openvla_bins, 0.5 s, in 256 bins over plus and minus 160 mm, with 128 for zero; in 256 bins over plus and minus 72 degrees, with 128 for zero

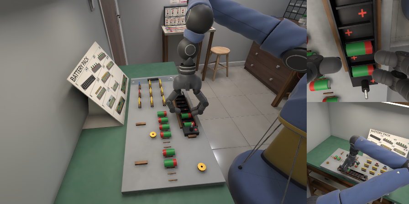R 141 48 631, 6 91 42, 99 1 -16, 44, tips 0 -34 158, 15 33 160, -15 32 160. Base. Camera 1332, -5 -77 -64

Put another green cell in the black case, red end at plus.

98 159 61 128 128 128 74 128 128 128 128 128 128 128 128 128 128 128 128
